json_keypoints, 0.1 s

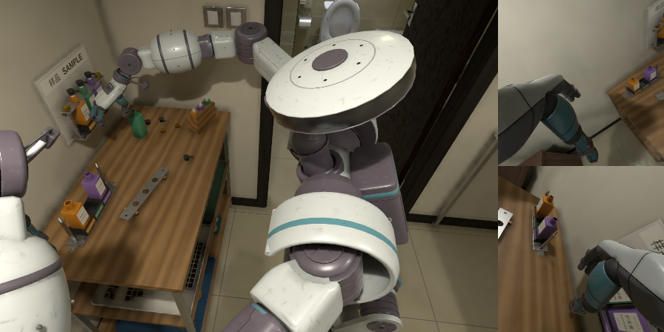R 884 -377 1035, 23 -16 -96, 60 80 1, 71, tips 21 12 153, 34 103 154, 9 103 154. L 608 308 1307, 1 0 -100, -100 0 -1, 119, tips 21 14 152, 30 -130 154, 6 -130 154. Base. Camera 157 497 1761, 14 -70 -70, -98 -20 1
{"right": {"points": [856.8, -357.6, 1150.0, 857.3, -413.5, 1034.5, 911.3, -340.8, 1035.1], "thumb": [21.4, 12.1, 153.4], "index": [33.5, 103.0, 154.3], "middle": [9.2, 103.1, 154.2]}, "left": {"points": [606.9, 308.0, 1427.4, 538.1, 307.4, 1307.0, 677.0, 307.7, 1307.8], "thumb": [21.5, 13.7, 151.9], "index": [29.9, -129.6, 153.6], "middle": [5.8, -130.1, 154.5]}, "base": [0.0, 0.0, 0.000]}

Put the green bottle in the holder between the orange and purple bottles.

{"right": {"points": [859.1, -423.3, 1147.9, 868.9, -478.1, 1032.3, 907.8, -396.0, 1032.4], "thumb": [21.4, 12.3, 153.4], "index": [33.5, 103.1, 154.7]}, "left": {"points": [607.3, 307.2, 1426.6, 538.1, 306.9, 1306.4, 677.1, 307.1, 1306.8]}, "base": [-0.2, -0.1, 0.000]}
